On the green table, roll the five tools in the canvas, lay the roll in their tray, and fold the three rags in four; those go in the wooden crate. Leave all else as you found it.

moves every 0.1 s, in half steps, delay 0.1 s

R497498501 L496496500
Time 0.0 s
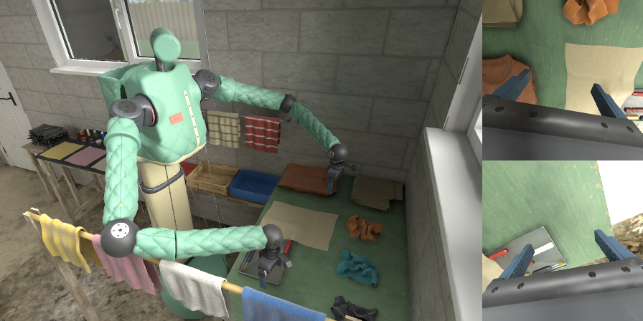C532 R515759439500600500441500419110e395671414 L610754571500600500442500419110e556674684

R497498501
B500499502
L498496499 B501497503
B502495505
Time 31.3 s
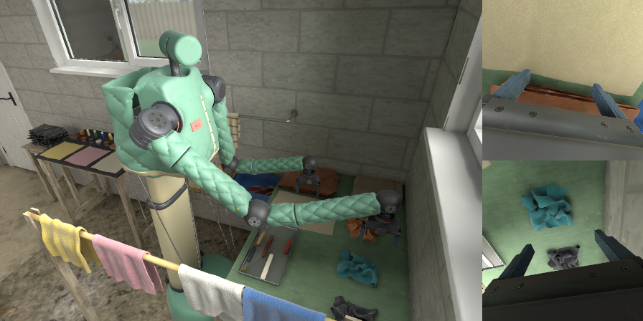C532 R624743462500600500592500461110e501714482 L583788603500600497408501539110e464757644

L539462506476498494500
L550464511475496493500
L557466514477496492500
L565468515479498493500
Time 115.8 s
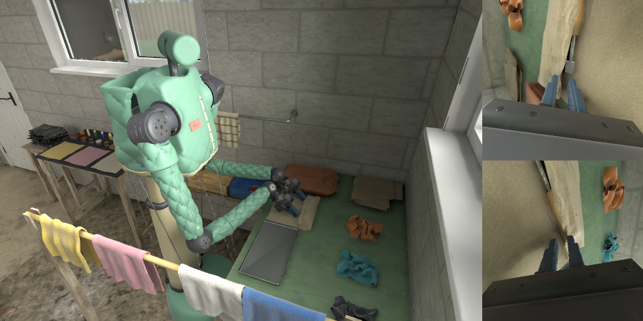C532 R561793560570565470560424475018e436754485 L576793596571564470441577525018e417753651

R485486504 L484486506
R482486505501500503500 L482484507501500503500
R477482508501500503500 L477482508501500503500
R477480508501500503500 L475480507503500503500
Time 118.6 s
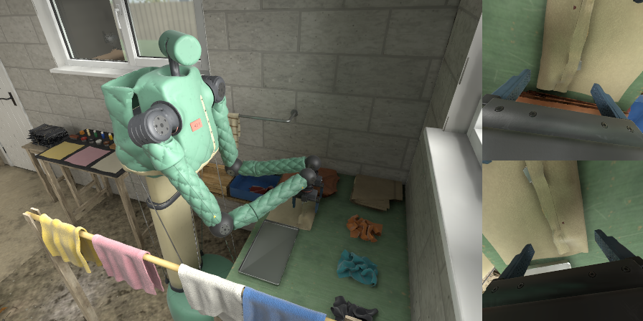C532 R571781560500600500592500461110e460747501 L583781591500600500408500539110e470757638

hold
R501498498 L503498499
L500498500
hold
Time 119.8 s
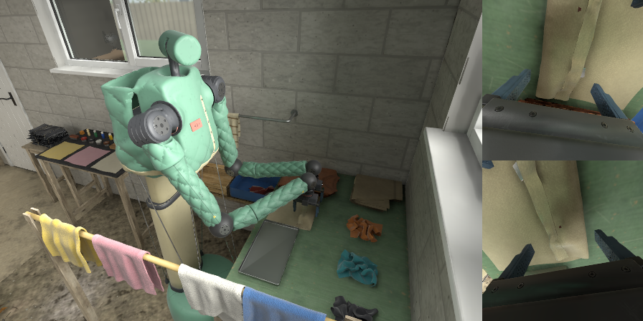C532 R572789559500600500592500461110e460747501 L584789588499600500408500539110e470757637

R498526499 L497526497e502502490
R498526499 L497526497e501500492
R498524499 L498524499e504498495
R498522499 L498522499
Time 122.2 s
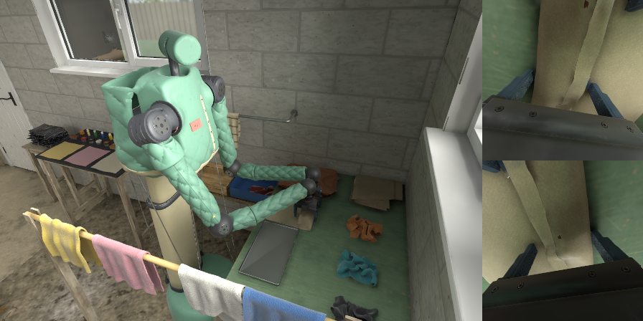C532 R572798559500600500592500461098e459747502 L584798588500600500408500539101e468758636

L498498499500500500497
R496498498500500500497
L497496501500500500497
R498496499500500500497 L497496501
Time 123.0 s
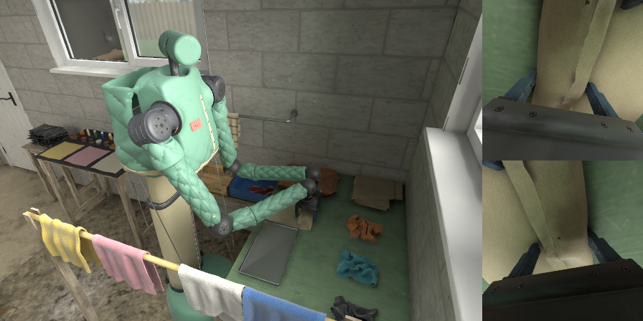C532 R572798559500600500592500461086e459747502 L584798588500600500408500539086e468758636

R496498498 L498498499500500500497
R496496498500500500497
L498496499500500500497
R498496499500500500497
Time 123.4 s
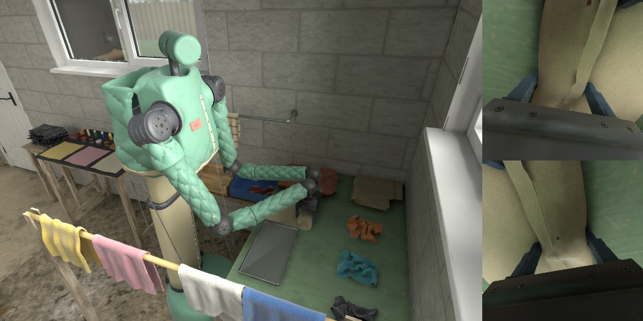C532 R572798559500600500592500461080e459748502 L584798588500600500408500539083e468758636

L498496499500500500497
R498498499501500498497
L498498499500500500497
R496498498500500500497
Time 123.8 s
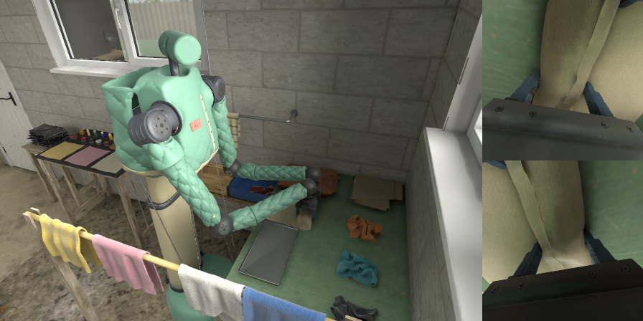C532 R572798559500600500592500461075e459748502 L584798588500600500408500539077e468758636

L496496498500500500497
R497496501500500500497
L497498501501500498497
R498496499500500500497 L497498501
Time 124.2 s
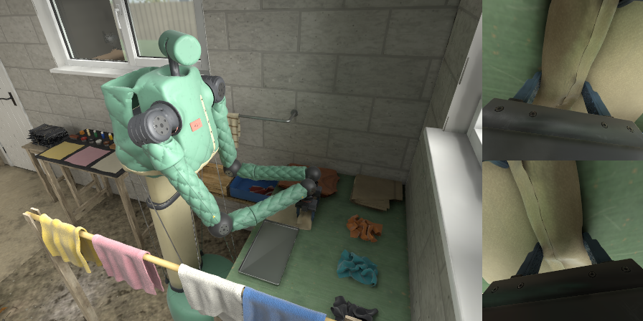C532 R572798559500600500592500461069e459748502 L584798588500600500408500539071e468758636

L498496499500500500497
R498498499500500500497
L498496499500500500497
R496498498500500500497
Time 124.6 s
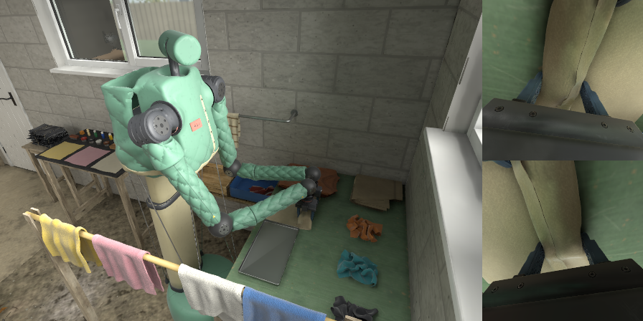C532 R572797559500600500592500461063e459747502 L584798588500600500408500539065e468758636

L496498498500500500497
R498498499500500500497 L498498499
L498496499500500500497
R498496499501500498497
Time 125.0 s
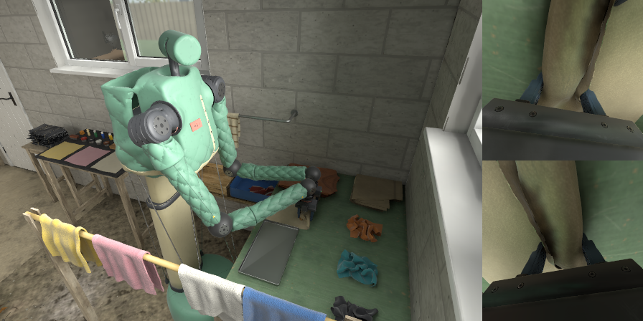C532 R572798559500600500592500461057e459747502 L584798588500600500408500539057e468758637

L498496499500500500497
R496498498500500500497
L498496499501500498497
R498498499500500500497
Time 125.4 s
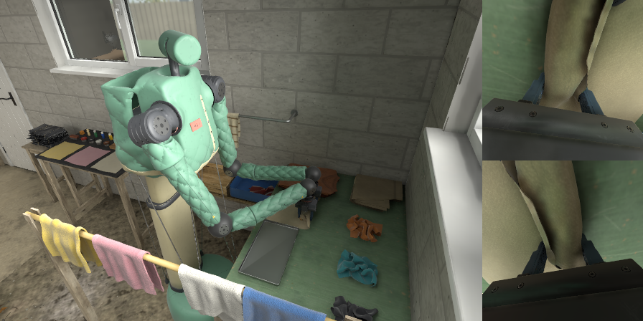C532 R572798559500600500592500461055e459748502 L584798588500600499408500538053e468758637

L496498500500500500497
R498498499500500500497 L496498498500500500497
L498496499500500500497
R498496499500500500497 L498496499502500501497
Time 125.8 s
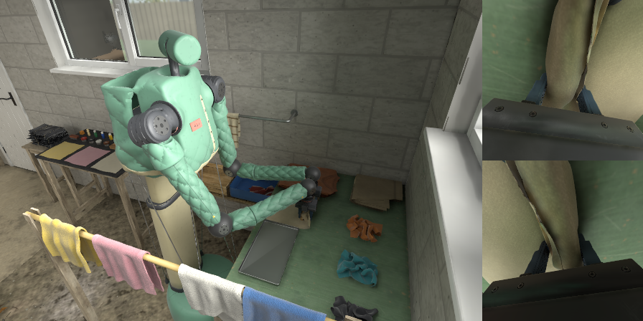C532 R572798559500600500592500461049e459748502 L584798588500600500408500538049e468758637

L498496499502500501497
R498496499501500498497 L498496499500500500497
L498496499500500500497
R496498498500500500497 L496496500500500500497
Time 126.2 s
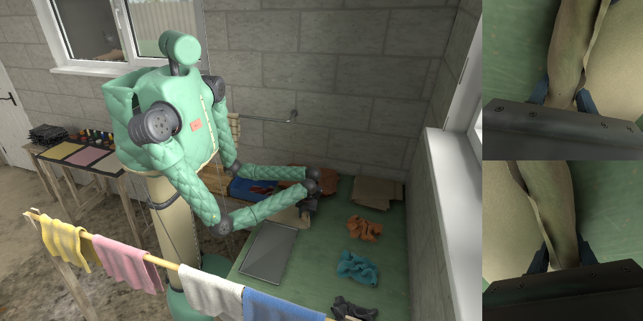C532 R572798559500600500592500461044e459748502 L584798588500600500408500538044e468758637

hold
R498498499500500500497 L498498499500500500497
R498498499500500500497
R498496499500500500497 L498496499500500500497
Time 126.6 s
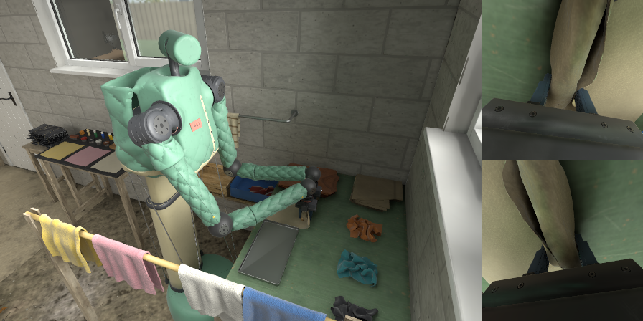C532 R572798559500600500592500461043e459747502 L584798588499600500408499538040e468758637

R498498499500500500497
R498498499500500500497 L498496499500500500497
R496496498500500500497 L496496498500500500497
R496496498500500500496 L496496498500500500496
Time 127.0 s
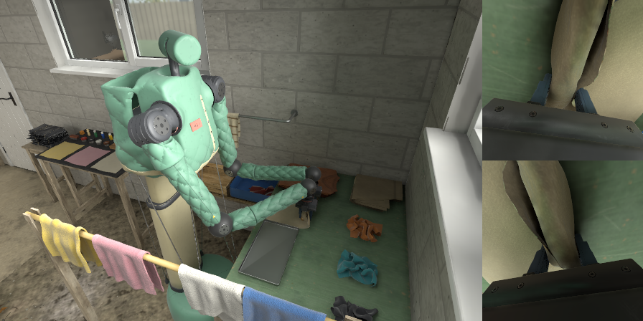C532 R572798559500600500592501461043e459747502 L584798588499600500408499538040e468758637

R497496497501500498508 L495496496501500498508
R495496491 L495496491
R492496488 L494496489
R492496488500500500500 L495496487
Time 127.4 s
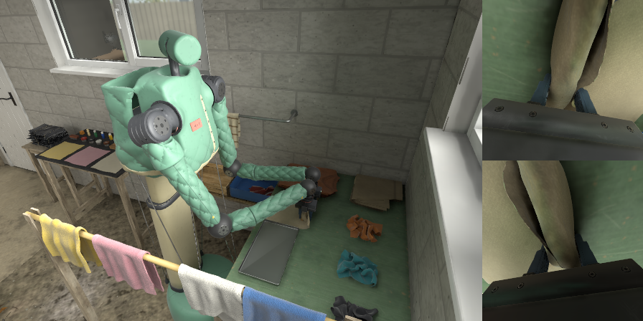C532 R571798558500600500592500461043e458748501 L583798586500600500408500538039e468758636

R495496487 L495496487
R495496487 L495496487
R493496491500498500500 L493496491
hold
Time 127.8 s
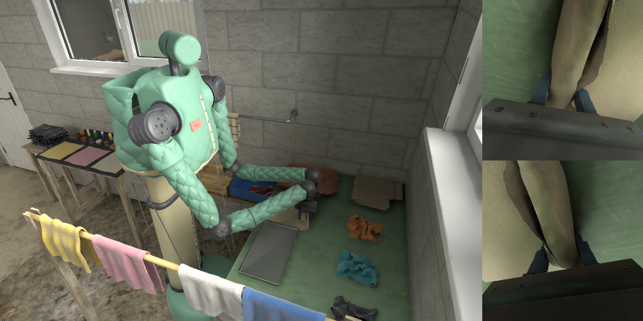C532 R571797556500600500592500461043e457748500 L583798584500600500408500538039e468758635

hold
hold
L499496497500502500523
hold
hold
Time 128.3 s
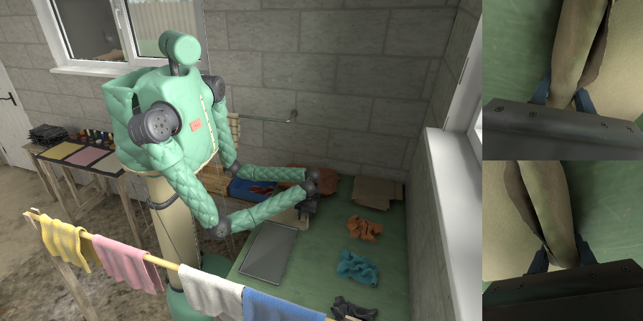C532 R570797555500600500592500461043e457748499 L582797584500600500408499539041e468758635

hold
hold
hold
hold
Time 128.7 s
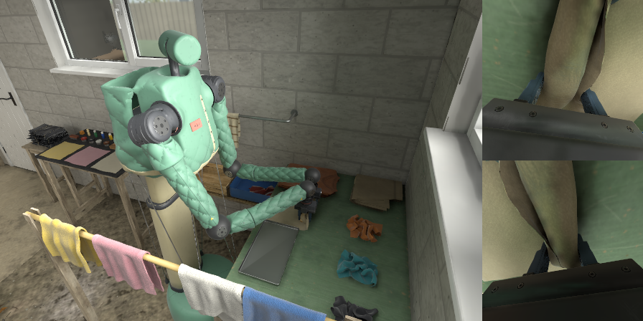C532 R570797555500600500592500461043e457748499 L582797584500600500408500539062e468758635

L497474501
L497450501
L499444502e516498494
L499450502
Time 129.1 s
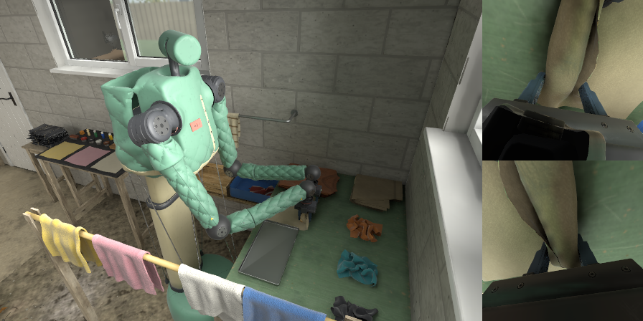C532 R570797555500600500592500461043e457748499 L582791584500600500408500539062e469758636

L501462503
L504470506
L508480517
L515488530
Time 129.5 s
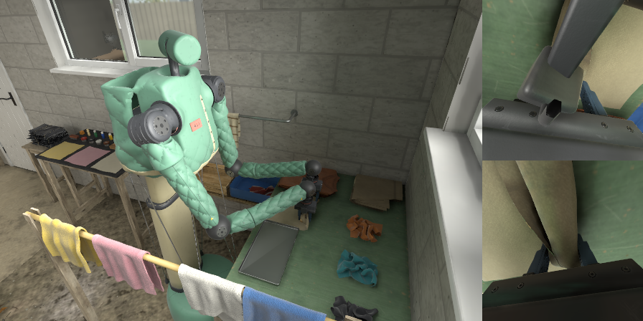C532 R570797555500600500592500461043e457748499 L584784586500600500408500539062e471757636

L524492550
L528494558e523492523
L518494540
L504496515
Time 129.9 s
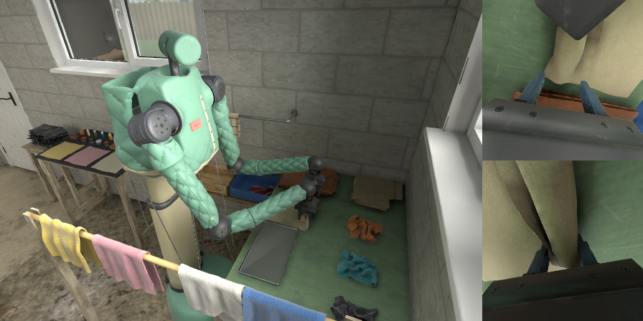C532 R570797555500600500592500461043e457748499 L589784595500600500408500539062e474756640

L498496499501500498500
L496496498
hold
L497498501500500500497
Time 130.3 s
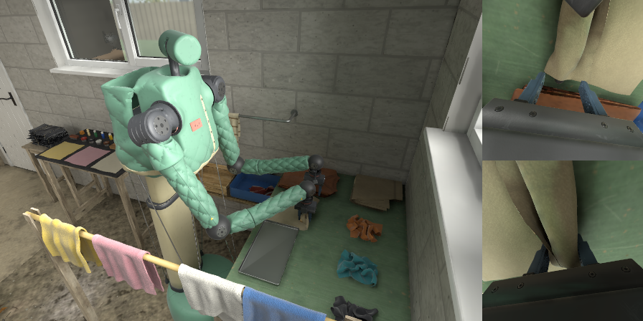C532 R570797555500600500592500461043e457748499 L589783596500600500408500539062e474756641

L506500511500500500496
L513502525
L515502530500500500497
L513506530
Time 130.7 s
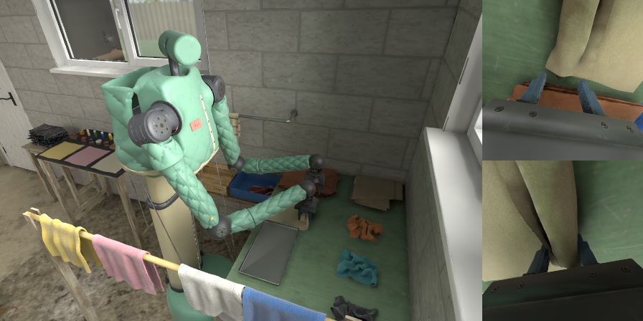C532 R570797555500600500592500461043e457748499 L591784599500600500408500539055e475756642

L510508522500500500497
L505508513
L502510505500500500497
L497512501
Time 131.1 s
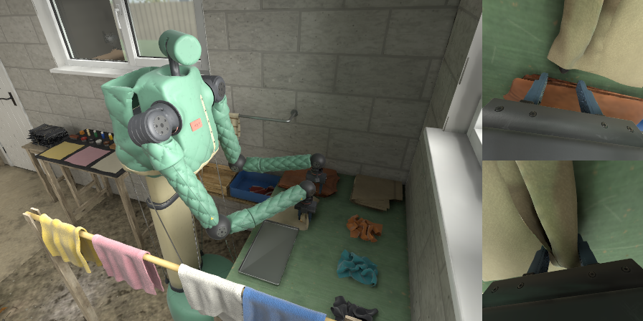C532 R570797555500600500592500461043e457748499 L593786604500600500408500539049e476755645

L496516498501500498497
L496518498e502502490
L498520499500500500497
L498522499
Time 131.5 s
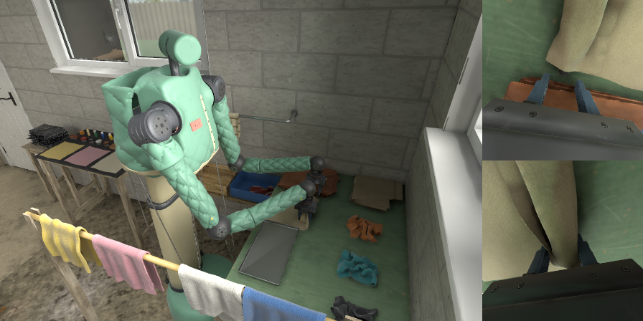C532 R570797555500600500592500461043e457748499 L593791604500600500408500539043e475755644

L498524499500500500497
L498526499
L498516499501500498497
hold
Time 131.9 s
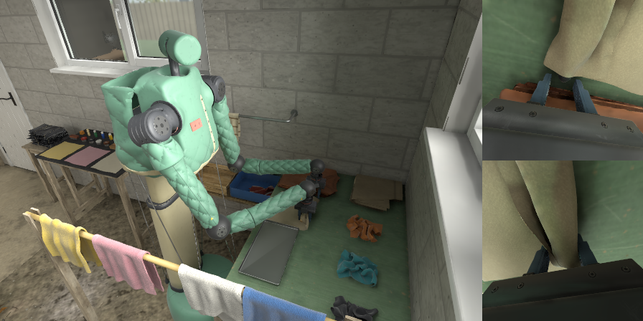C532 R570797555500600500592500461043e457748499 L593796604500600500408500539037e474755644

L498498499500500500497
hold
L498496499500500500497
hold
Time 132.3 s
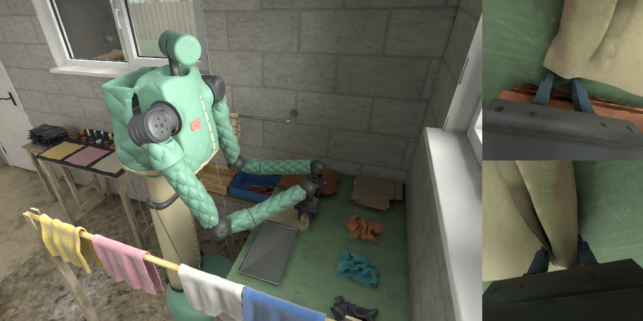C532 R570797555500600500592500461043e457748499 L593797604500600500408500539031e474755644

L497496501500500500497
hold
L498496499501500498497
hold
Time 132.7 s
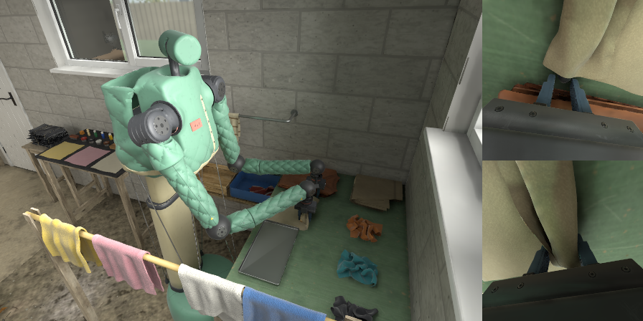C532 R570797555500600500592500461043e457748499 L593797604500600500408500539025e474755645

L498496499500500500497
hold
L498496499500500500497
hold
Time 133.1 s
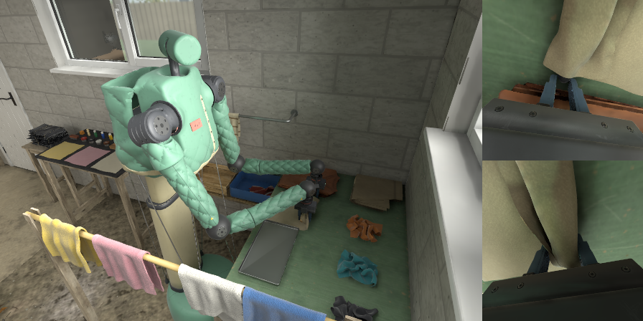C532 R570797555500600500592500461043e457748499 L593797604500600500408500539022e474755645

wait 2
L494496493
L492496488
L492496483
L492494483
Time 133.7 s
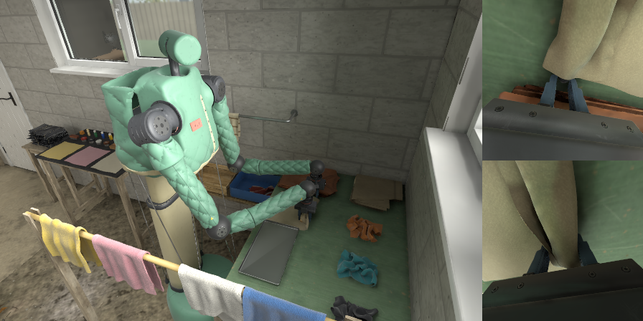C532 R570797555500600500592500461043e457748499 L593797603500600500408500539021e474756644

L492494483
L491494485
L489496484e503504484
L489496484
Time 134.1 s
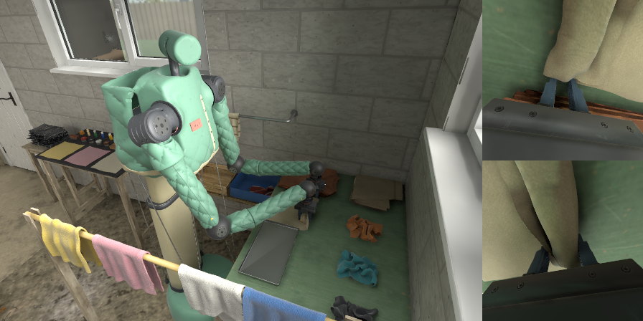C532 R570797555500600500592500461043e457748499 L591796600500600501408500539021e473756643

L490494483
L492494483
L492496483
L491496485
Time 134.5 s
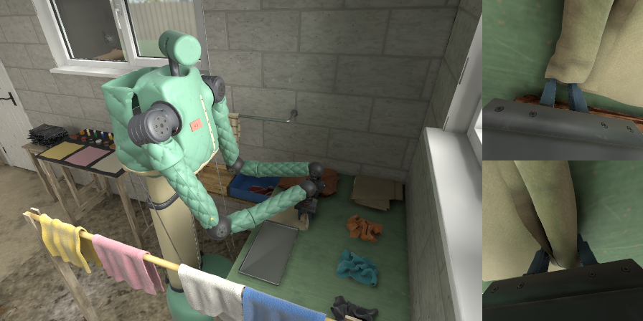C532 R570797555500600500592500461043e457748499 L590796596500600500408500539021e472757641

hold
hold
hold
L498498499
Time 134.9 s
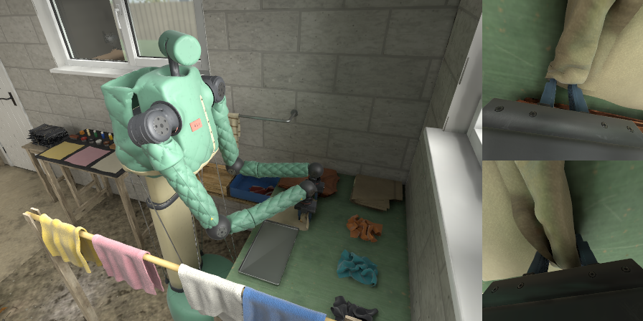C532 R570797555500600500592500461043e457748499 L589795595500600500408500539021e472757640

L498498499500500500510
L499498502
L500498504
L502496510
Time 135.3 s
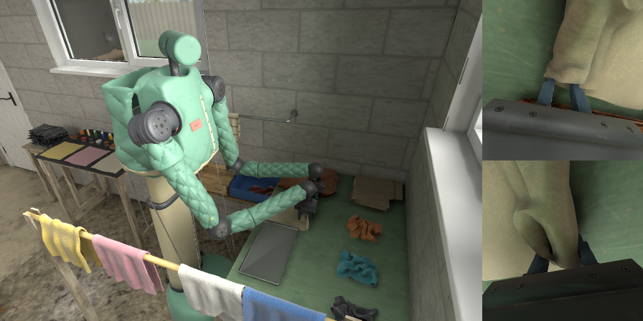C532 R570797555500600500592500461043e457748499 L589796595500600500408500539031e472757640

L504494515
L506494522
L506496522
L505496518
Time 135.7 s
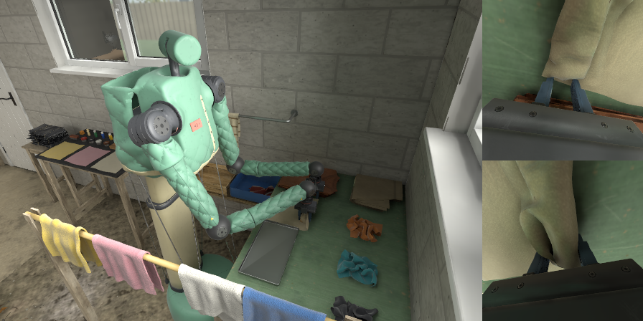C532 R570797555500600500592500461043e457748499 L591795598500600500408500539031e473756642

L502490510
L500478504e509498493
L497464501
L498448499
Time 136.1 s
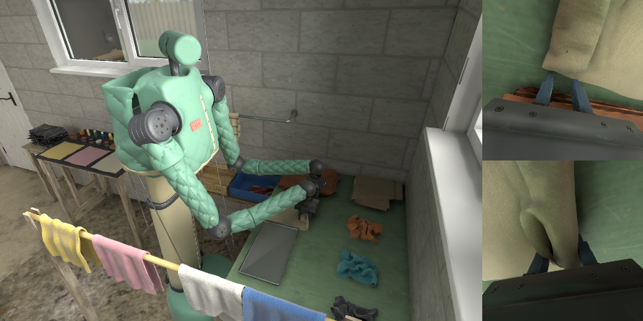C532 R570797555500600500592500461043e457748499 L592793601500600500408500539031e474756643

L497448501
L497466501
L496488500
hold
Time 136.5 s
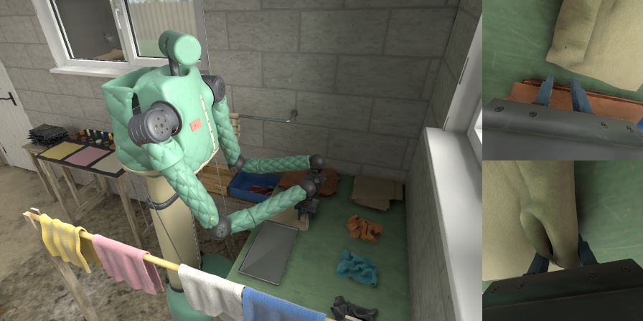C532 R570797555500600500592500461043e457748499 L591785601500600500408500539031e475755644

hold
hold
L491496485500500500540
L484496471500500500540
L480496465500500500540
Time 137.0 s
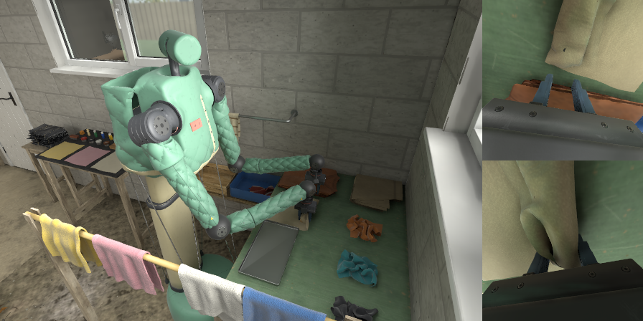C532 R570797555500600500592500461043e457748499 L591785599500600500408500539046e475756643

L480498465500500500528e495506476
L478498465
L480496465
L481496468
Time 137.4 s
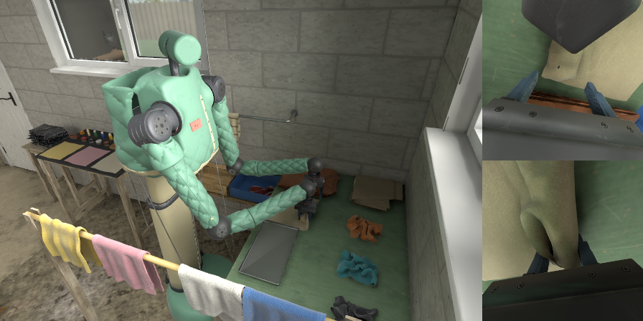C532 R570797555500600500592500461043e457748499 L587785592500600500408500539085e472757639

L480496465
L480498465
L482496466
L487498479
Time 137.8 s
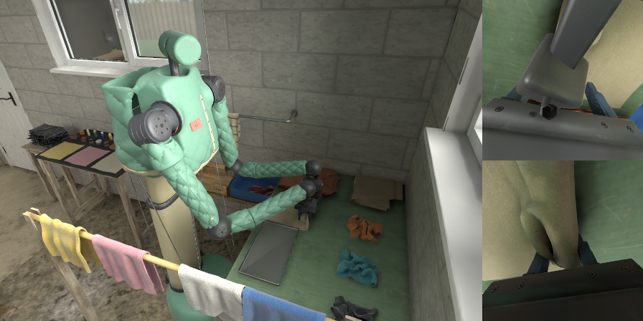C532 R570797555500600500592500461043e457748499 L583785585500600500408500539085e470758636

hold
hold
hold
L498510499e502500490
L501524498
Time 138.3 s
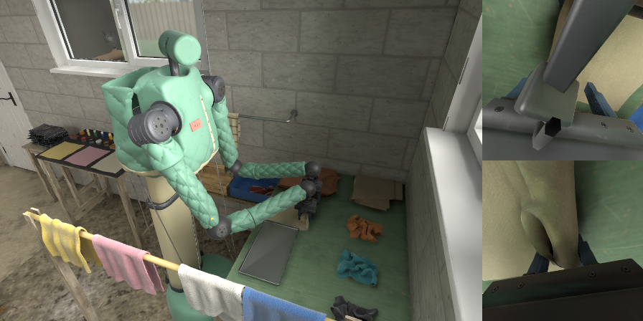C532 R570797555500600500592500461043e457748499 L582786584500600500408500539085e470758635

L499530497
L501526498
L498524499
L498524499
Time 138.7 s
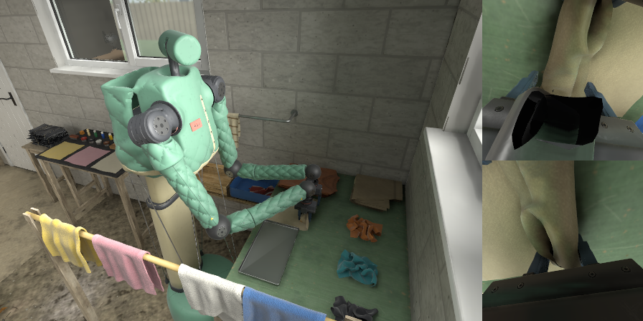C532 R570797555500600500592500461043e457748499 L583792583499600500408499539085e469758635

L496520498
L498518499
L498510499
hold
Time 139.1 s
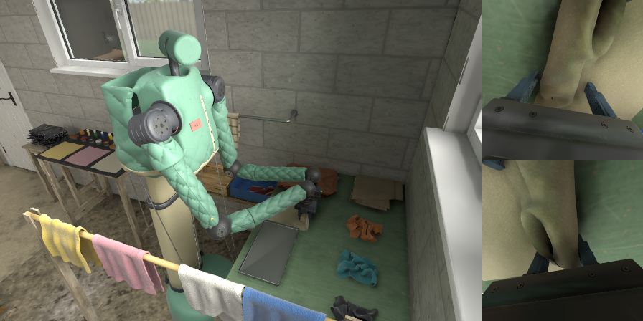C532 R570797555500600500592500461043e457748499 L583797583500600500408499539085e468758635

hold
L496496498501500498497
hold
hold
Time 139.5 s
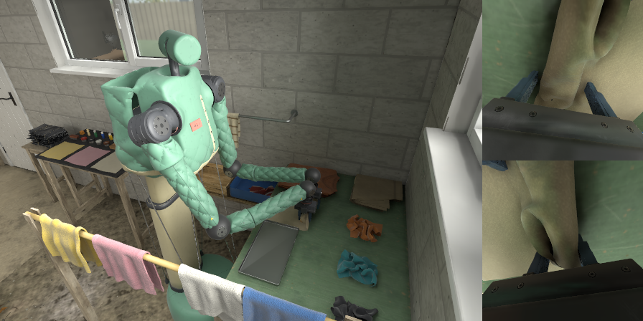C532 R570797555500600500592500461043e457748499 L583797583500600501408500539084e468758635

L498496499498500499497
hold
L498498499500500500497
hold
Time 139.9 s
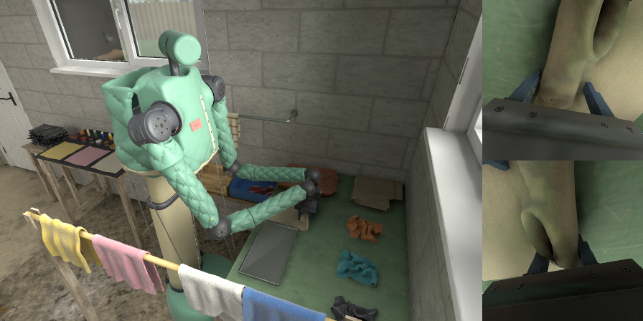C532 R570797555500600500592500461043e457748499 L583797583500600500408500539076e468758635

L498498499500500500497
hold
L497496501500500500497
hold
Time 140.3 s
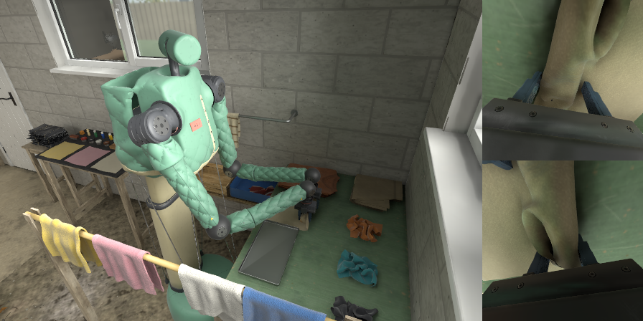C532 R570797555500600500592500461043e457748499 L583797583500600500408500539070e468758635

L498496499500500500497
hold
L496496498500500500497
hold
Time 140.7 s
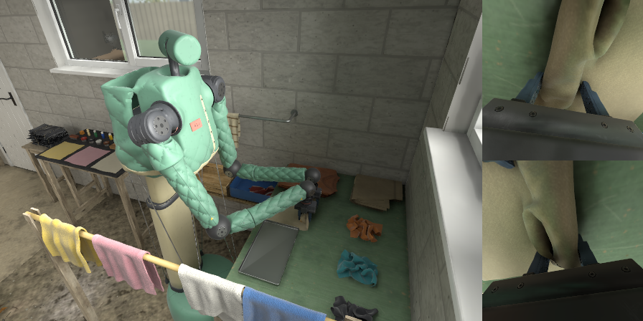C532 R570797555500600500592500461043e457748499 L583797583500600500408500539064e468758635

L498496499500500500497
hold
L498498499501500498497
hold
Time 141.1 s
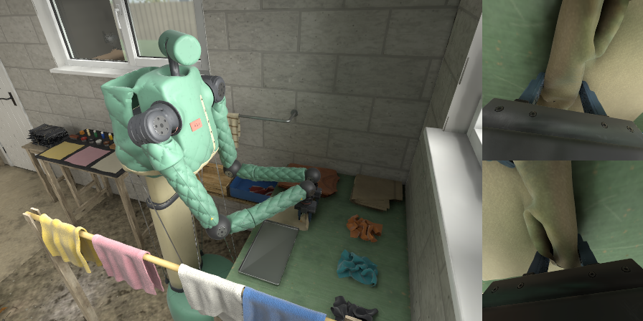C532 R570797555500600500592500461043e457748499 L583797583500600500408500539058e468758635

L496496498500500500497
L498496499
L498496499500500500497
hold
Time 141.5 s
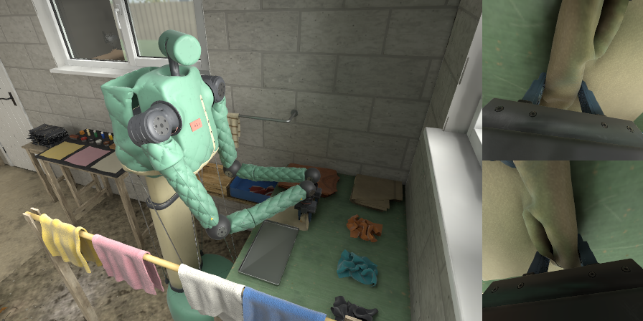C532 R570797555500600500592500461043e457748499 L583797583500600500408500539052e468758635

L498496499500500500497
hold
L498498499500500500497
hold
